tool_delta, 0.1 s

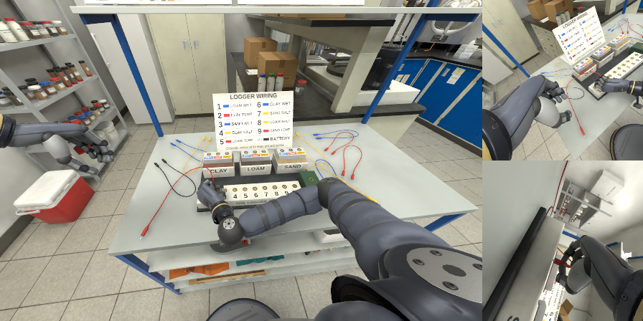R -102 486 393, 15 24 96, -98 -11 18, 0, tips 17 36 106, 19 56 108, 6 45 63, -10 43 56, -22 42 51. L -337 266 276, 33 94 -6, -19 0 -98, 26, tips 15 -26 124, 21 -67 125, 4 -67 125, -12 -68 122, -28 -70 109. Base. Head -19 43. Camera 569, 0 68 73, 100 0 0

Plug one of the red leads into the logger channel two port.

R504499499500500500500t502516491i504482487m500499500r500500500l500500500 L500500500t500499500i500500501m500500500r500500500l500500500 B500500500
